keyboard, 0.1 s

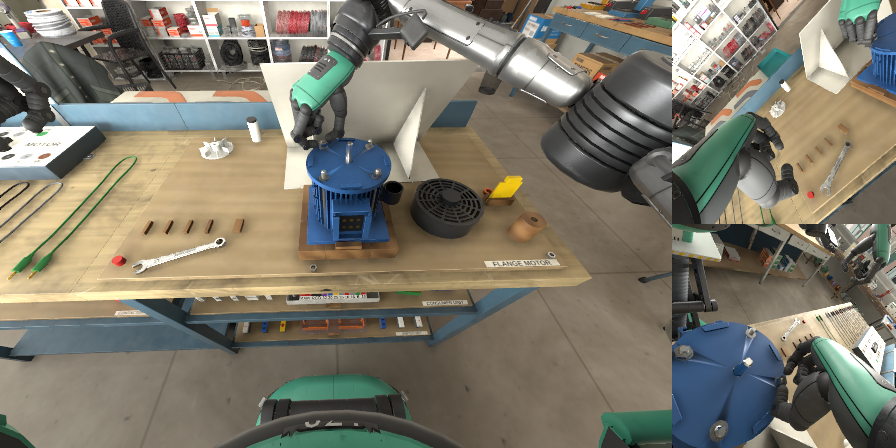R -26 232 368, -1 100 -1, -84 -2 -55, 7, tips 18 31 105, 18 63 107, 6 43 73, -10 40 65, -21 39 59. L -337 137 220, 0 100 0, -15 0 -99, 11, tips 18 -28 107, 17 -66 107, 6 -43 74, -10 -40 66, -21 -39 60. Base. Head -2 43. Camera 411, 0 78 63, 100 -1 0

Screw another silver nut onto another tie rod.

R> z3 L> x1
